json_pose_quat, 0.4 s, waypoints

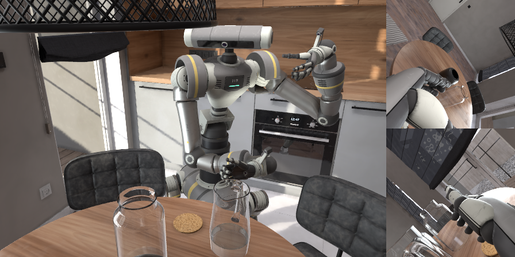R 561 -170 922, 81 -58 6, -59 -81 9, 0, tips 54 80 67, 20 68 89, 4 71 93, -11 66 89, -26 58 76. L 462 75 1264, -26 -96 -4, -90 23 38, 81, tips 13 10 103, 18 -89 104, 3 -89 105, -11 -90 102, -24 -88 86. Camera 1287 -598 1416, -87 33 -36, 36 93 -1
{"right": {"position": [0.561, -0.170, 0.922], "rotation": [0.254, 0.661, -0.180, 0.683], "gripper": 0.000, "thumb": [0.054, 0.080, 0.067], "index": [0.020, 0.068, 0.089], "middle": [0.004, 0.071, 0.093], "ring": [-0.011, 0.066, 0.089], "little": [-0.026, 0.058, 0.076]}, "left": {"position": [0.462, 0.075, 1.264], "rotation": [0.620, 0.540, -0.479, 0.308], "gripper": 0.081, "thumb": [0.013, 0.010, 0.103], "index": [0.018, -0.089, 0.104], "middle": [0.003, -0.089, 0.105], "ring": [-0.011, -0.090, 0.102], "little": [-0.024, -0.088, 0.086]}}

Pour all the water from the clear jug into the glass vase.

{"right": {"position": [0.562, -0.160, 0.904], "rotation": [0.217, 0.691, -0.239, 0.647], "index": [0.020, 0.068, 0.088]}, "left": {"position": [0.462, 0.074, 1.264]}}
